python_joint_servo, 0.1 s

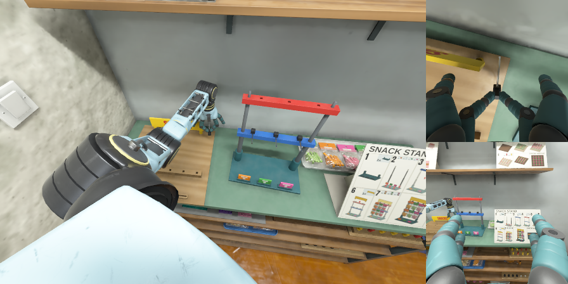R joints 53 137 -88 127 28 59 141, 332 -378 423, 74 67 -5, 67 -74 0, 112, tips 19 -66 131, 19 66 131, -19 66 131, -19 -66 131. L joints 26 33 8 62 23 -90 123, 495 524 88, 8 6 -100, 81 -58 3, 112, tips 18 75 127, 19 -75 127, -19 -10 131, -19 10 131. Torso joints 825. Base. Head 48 50. Camera 104 57 700, 43 48 -77, 74 -67 0
right.servo_j([0.933, 2.398, -1.532, 2.216, 0.486, 1.037, 2.469])
right.gripper.move(0.112)
right.move_thumb(0.019, -0.066, 0.131)
right.move_index(0.019, 0.066, 0.131)
right.move_middle(-0.019, 0.066, 0.131)
right.move_ring(-0.019, -0.066, 0.131)
left.servo_j([0.462, 0.576, 0.147, 1.088, 0.406, -1.579, 2.144])
left.gripper.move(0.112)
left.move_thumb(0.018, 0.075, 0.127)
left.move_index(0.019, -0.075, 0.127)
left.move_middle(-0.019, -0.010, 0.131)
left.move_ring(-0.019, 0.010, 0.131)
torso.move(0.825)
base.move(0.000, 0.000, 0.000)
head.move(0.839, 0.874)

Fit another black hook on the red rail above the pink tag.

right.servo_j([0.933, 2.399, -1.533, 2.216, 0.485, 1.037, 2.469])
left.servo_j([0.209, 0.590, 0.257, 1.381, 0.519, -1.512, 2.026])
left.move_middle(-0.019, 0.005, 0.125)
left.move_ring(-0.019, -0.005, 0.125)
